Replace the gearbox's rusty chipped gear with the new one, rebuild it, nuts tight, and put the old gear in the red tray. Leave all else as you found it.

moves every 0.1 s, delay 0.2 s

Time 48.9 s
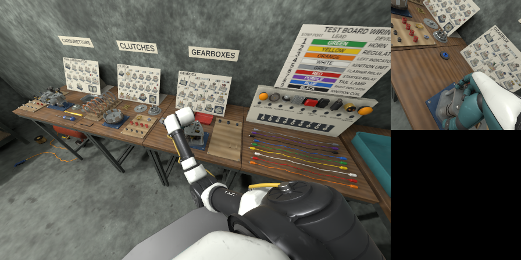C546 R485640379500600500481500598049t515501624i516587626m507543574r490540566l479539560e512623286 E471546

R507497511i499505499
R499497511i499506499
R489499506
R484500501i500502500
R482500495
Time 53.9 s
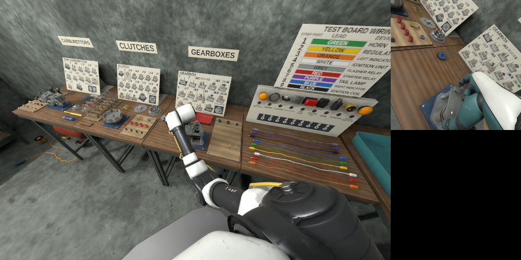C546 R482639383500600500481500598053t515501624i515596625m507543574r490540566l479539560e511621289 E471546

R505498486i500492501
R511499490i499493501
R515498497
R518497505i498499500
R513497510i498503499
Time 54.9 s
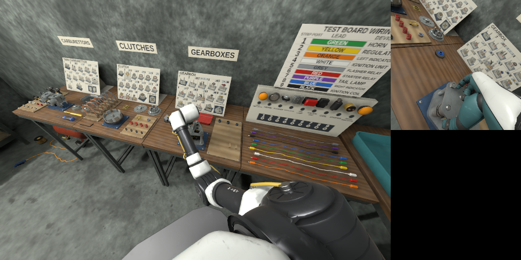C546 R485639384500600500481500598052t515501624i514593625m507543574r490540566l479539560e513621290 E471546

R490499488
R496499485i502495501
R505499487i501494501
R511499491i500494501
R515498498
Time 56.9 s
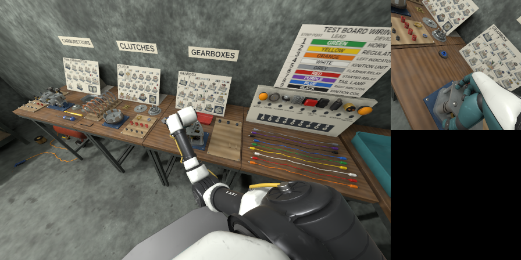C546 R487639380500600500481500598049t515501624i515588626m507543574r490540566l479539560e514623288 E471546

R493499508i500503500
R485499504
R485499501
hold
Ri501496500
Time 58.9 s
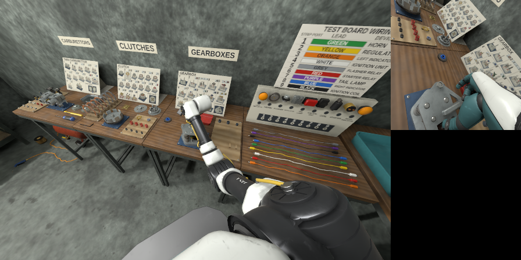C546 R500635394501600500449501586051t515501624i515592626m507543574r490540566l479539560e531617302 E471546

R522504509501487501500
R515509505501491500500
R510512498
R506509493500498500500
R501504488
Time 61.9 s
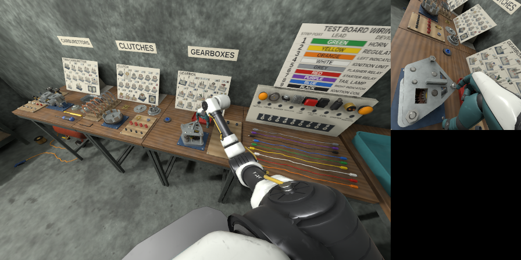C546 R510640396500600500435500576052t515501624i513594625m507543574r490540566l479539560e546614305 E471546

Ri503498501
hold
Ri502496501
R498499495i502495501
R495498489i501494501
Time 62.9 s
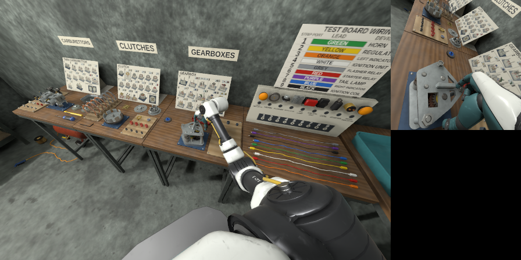C546 R510640391500600500434500575050t515501624i517590626m507543574r490540566l479539560e549617302 E471546

R511497513i499501499
R504496514i499504499
R496497512i499505499
R489498504
R485499496i499502500
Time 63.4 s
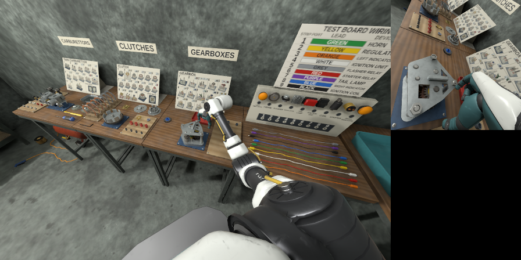C546 R513639397500600500434500575051t515501624i515590625m507543574r490540566l479539560e549614305 E471546

R484499490i500503500
R487500486i502502500
R494500484i503498501
R503500485i503495501
R510499491i502494501
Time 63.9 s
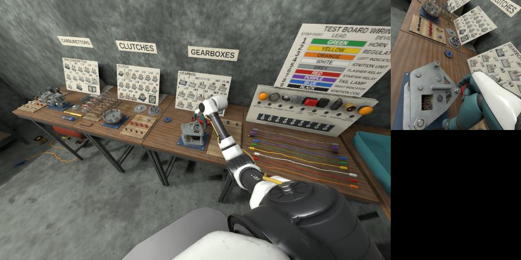C546 R509640393500600500435500576054t515501624i515597625m507543574r490540566l479539560e546616303 E471546

R513498498
R514498505i499495501
R514497513i498496500
R509497517i495498500
R500498516i495505499
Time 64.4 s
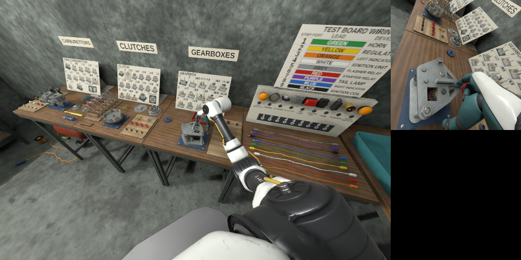C546 R514639393500600500433500575048t515501624i519586627m507543574r490540566l479539560e552615304 E471546

R489500506i497504499
R483499497i499503499
R484498490i500502500
R487497486i502502500
R494498484i504498501
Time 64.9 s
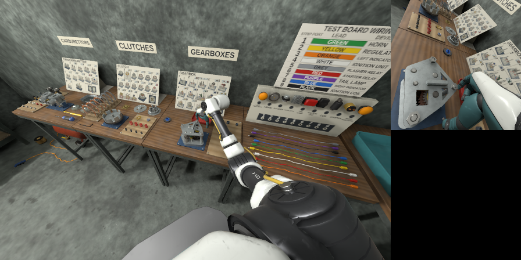C546 R510640396500600500435500576053t515501624i512595624m507543574r490540566l479539560e546615305 E471546

R503498485i503495501
R510499491i502494501
R514499497
R514498505i499495501
R513497513i498496501
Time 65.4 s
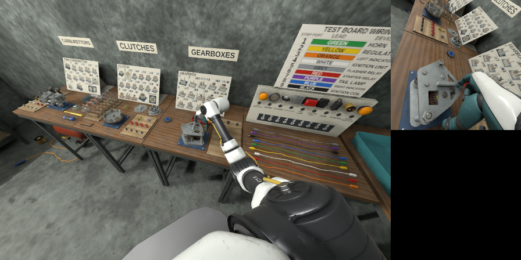C546 R511640391500600500434500575052t515501624i518593625m507543574r490540566l479539560e550617302 E471546

R509497517i495499500
R500497515i496505499
R489499506i497505499
R483499497i499503499
R484498490
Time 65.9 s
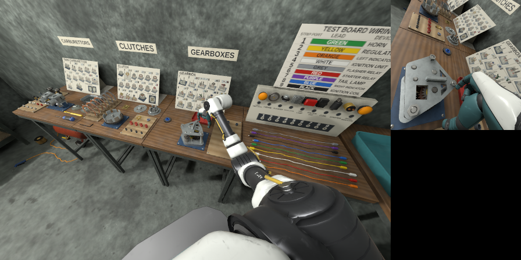C546 R512640397500600500434500575051t515501624i514591626m507543574r490540566l479539560e548614305 E471546

R488498486i502502500
R495498484i503498501
R503499486i503495501
R510499491i502493501
R513499497i501494501
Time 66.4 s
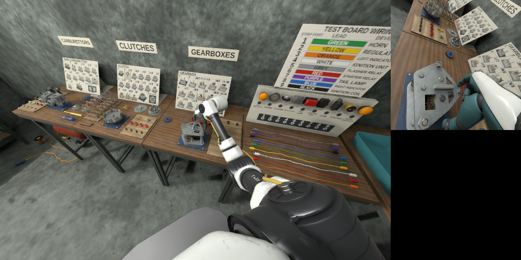C546 R509639392500600500434500575053t515501624i516596625m507543574r490540566l479539560e547617303 E471546

R514498505
R514497513i498496501
R509496516
R499496515i497504499
R488499506i498504499
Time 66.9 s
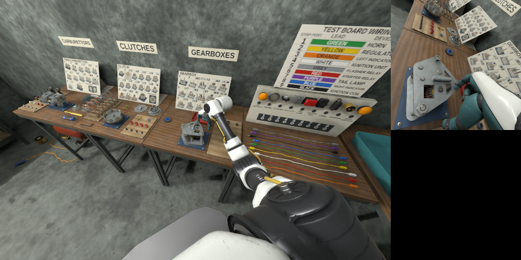C546 R515639395500600500434500575049t515501624i517588626m507543574r490540566l479539560e551614305 E471546

R483499497i498504499
R485499493
Ri502503500
hold
Ri503498501
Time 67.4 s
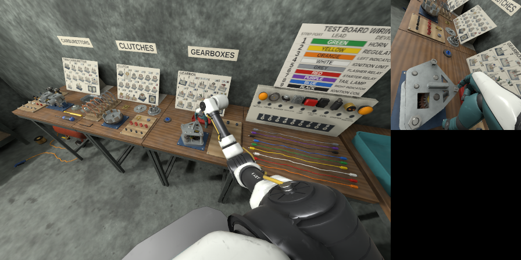C546 R510639396500600500435500576053t515501624i513595625m507543574r490540566l479539560e545615305 E471546

Ri502496501
Ri502495501
R499498497
R497499492i502494501
R497499487i501493501
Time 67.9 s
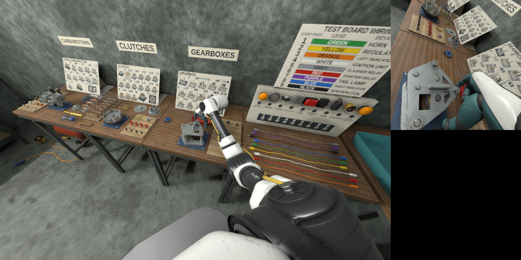C546 R510639396500600500435500576053t515501624i515596625m507543574r490540566l479539560e545615305 E471546

R501499486i501493501
R507498488i500492501
R512498494
R514498500i499494500
R514497509
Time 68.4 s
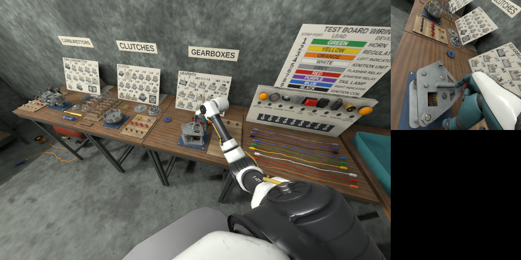C546 R511639391500600500434500575050t515501624i517589626m507543574r490540566l479539560e550617302 E471546

R511497515i498501499
R502497514i498504499
R493498509i499506500
R485498500
R484499493
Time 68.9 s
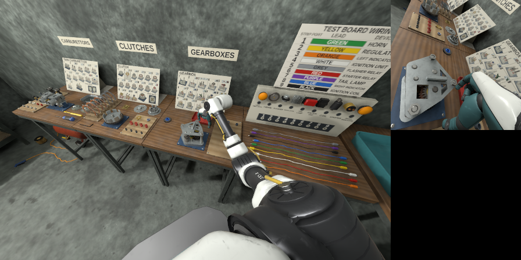C546 R514639397500600500434500575050t515501624i515590625m507543574r490540566l479539560e548614306 E471546

R486499488i501502500
R491499485i503499500
R499498485i503496501
R507498487i502494501
R512498493i501493501
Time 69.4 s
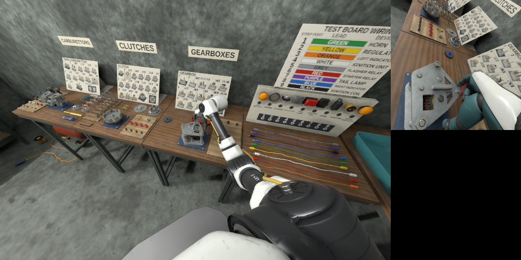C546 R509639392500600500434500576054t515501624i516597625m507543574r490540566l479539560e547616303 E471546

R514499500i499492501
R515498509i498493501
R513497515i497495500
R507497517
R494498512i496505499
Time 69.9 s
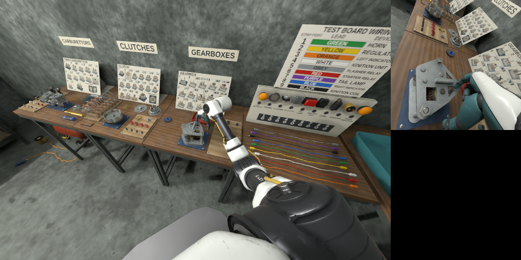C546 R515639396500600500434500575049t515501624i517586626m507543574r490540566l479539560e551615305 E471546

R485499502i498504499
R483499493i498505500
R486498487i500505500
R492498485i502500501
R501498486
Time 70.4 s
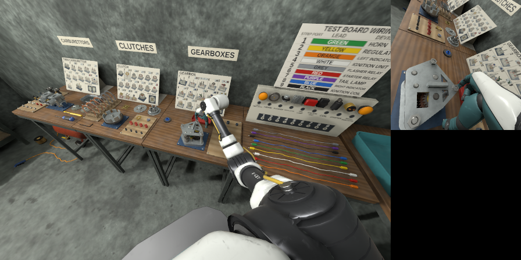C546 R509639395500600500435500576054t515501624i513596625m507543574r490540566l479539560e545615304 E471546

R508499489i501496501
R512499495i500496500
R514498501i499495500
R514497510
R510497515
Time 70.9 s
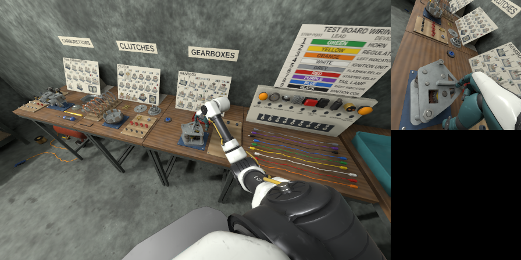C546 R513639392500600500434500575050t515501624i517589626m507543574r490540566l479539560e551616303 E471546

R501497515i498503499
R492498509i499503500
R485498500
R484499493
R487498488i501500500
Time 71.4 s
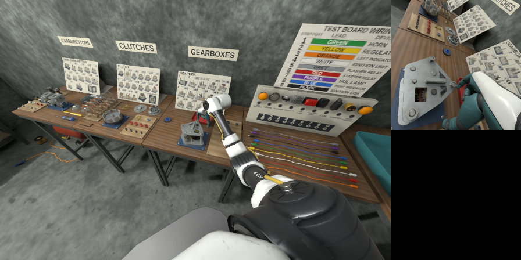C546 R512639397500600500434500575052t515501624i514593625m507543574r490540566l479539560e547614306 E471546

R494499486i502497500
R501499486i501495500
R507499489
R512498495i499496501
R514498501i499497501
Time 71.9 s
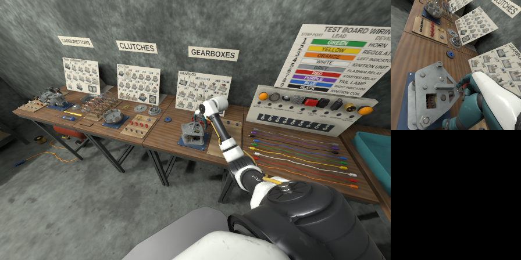C546 R510639392500600500434500575052t515501624i516593625m507543574r490540566l479539560e548617303 E471546

R514497509
R510497515i498503500
R501496515
R492498509i499503499
R486499500
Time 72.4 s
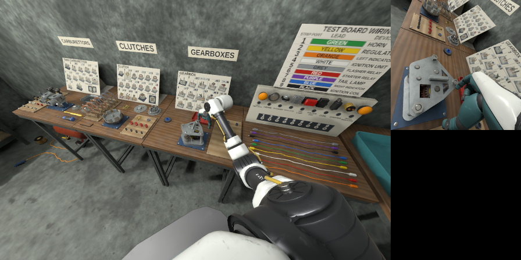C546 R514639397500600500434500575051t515501624i515591626m507543574r490540566l479539560e550614305 E471546

R485499494
R489499493i501501500
Ri502498501
Ri502496501
hold
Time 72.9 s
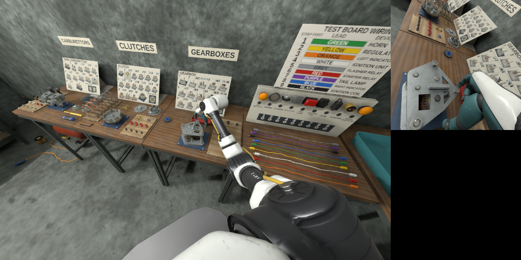C546 R510639396500600500434500576053t515501624i515596625m507543574r490540566l479539560e545615305 E471546

Ri501495501
R499498496i500494501
R497498490
R499498487i500493501
R504498486i500492501
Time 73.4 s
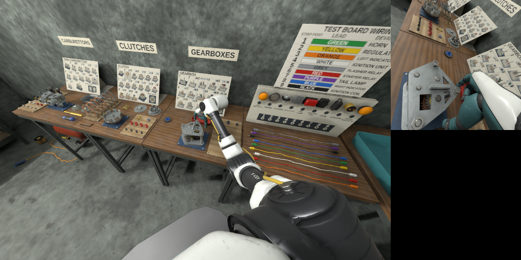C546 R509639394500600500434500575053t515501624i516595625m507543574r490540566l479539560e546615304 E471546

R510498491
R513499498
R513498506i498499500
R510497512i498502499
R504496513i499504499
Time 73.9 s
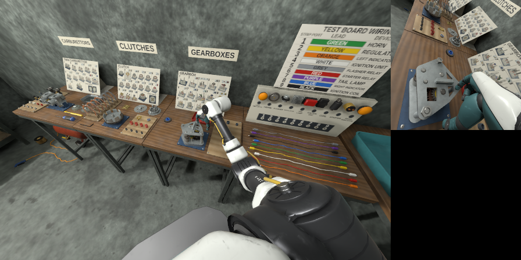C546 R514639393500600500434500575049t515501624i515587626m507543574r490540566l479539560e551616303 E471546

R497497511i500505499
R489498504
R484499497
R485499491
R490499487
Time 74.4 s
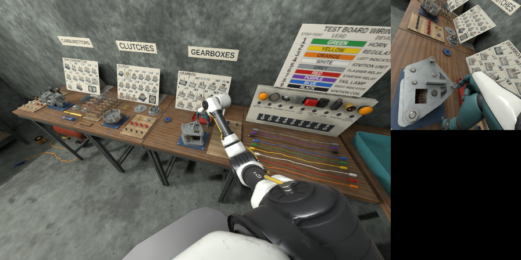C546 R511639397500600500434500576052t515501624i514594625m507543574r490540566l479539560e547614306 E471546

R497499485i501496501
R504499486i501495501
R510498491i500494501
R513498498i500495501
R514498506
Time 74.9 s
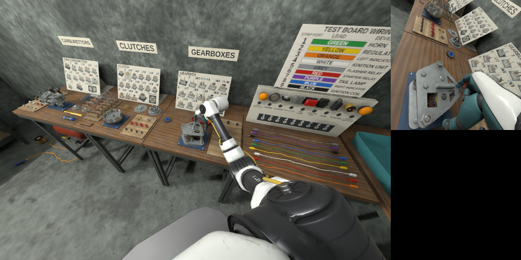C546 R511639391500600500434500575051t515501624i517590626m507543574r490540566l479539560e549617303 E471546

R512497513i498501500
R505497515i498502500
R496497512i498504500
R489498504i500503499
R485499497
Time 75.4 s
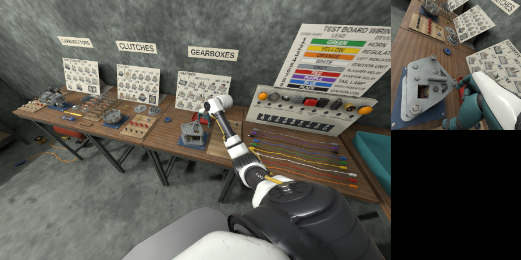C546 R514639396500600500434500575051t515501624i514590626m507543574r490540566l479539560e549614306 E471546

R487499494
hold
hold
Ri501496501
R500499498i501495501
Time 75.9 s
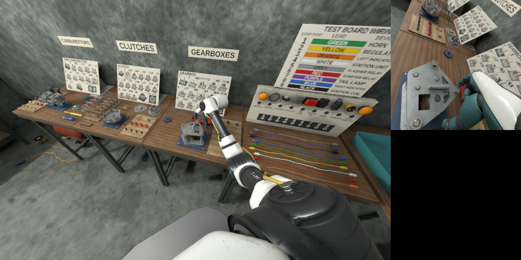C546 R510639396500600500434500576053t515501624i515596624m507543574r490540566l479539560e546615305 E471546

Ri501494501
R499498498t500503499i500496501
R498497499t501509493i500497501
R497496501t501513484
R496495501t501511484i500499500
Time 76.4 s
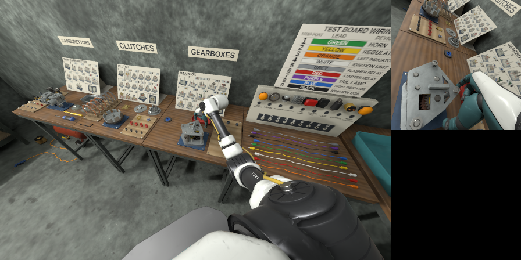C546 R509639396500600500434500575046t515508621i515594625m507543574r490540566l479539560e545614305 E471546

R497493501t501509489
R498492500t501511496
R499491500t499503499i500490500m500500499r500500499
R499491501t500510497i501473499m500500497r500500497l500500498
R498491502500498500500t500501499i500493493m499500500r500500501l500499500
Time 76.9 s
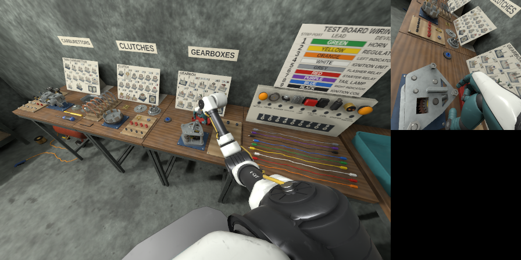C546 R508636397500600500434500575030t517522607i515592625m507543574r490540566l479539560e543613307 E471546

R497495503500497500500i501495482m500500501r500500501
R496499504500497500500i500503484m500500502l500500501
R494502505500497500500i501495489
R494502506501496500500t500502500i501491497
R494503506501496500500t501510498i501492497m500500499r500500499l500500499
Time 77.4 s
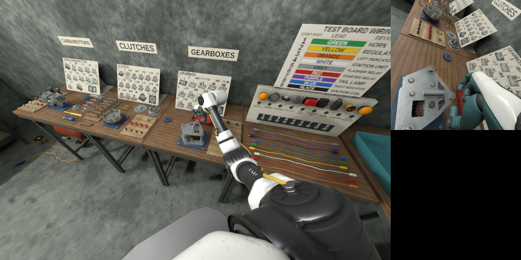C546 R507636400500600499431500573021t517523606i516576608m506543574r490540566l479539560e541611310 E471546

R495504505500497500500t502520493i503485493m500500497r500500497l501500497
R496506504500497500500t500501499i500496499m500500499r500500499l501500500
R497506503t500504498i501490498m500500498r500501498l500500499
R498507501t499488504i498506505m500500502r500500502l500500502
R499507499500499500500
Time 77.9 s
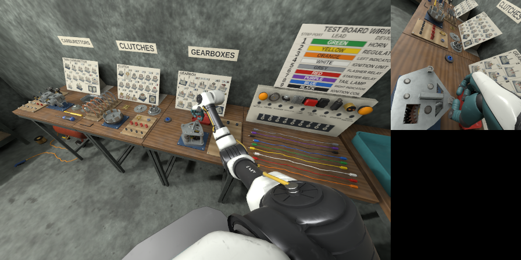C546 R505639403500600500427500568004t517534603i518561604m506543572r490540564l479539558e538609312 E471546

R500506499i499507503
R500505499
R499503499
R499503498
hold
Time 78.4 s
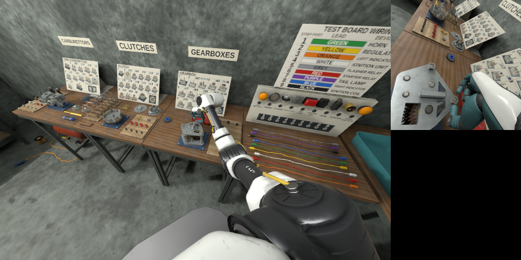C546 R504643403500600500427500568015t517525606i517568608m506543574r490540566l479539560e538609312 E471546

hold
hold
Rt500505500i500495500
hold
Rt501504500i501495500
Rt501502500i501495500
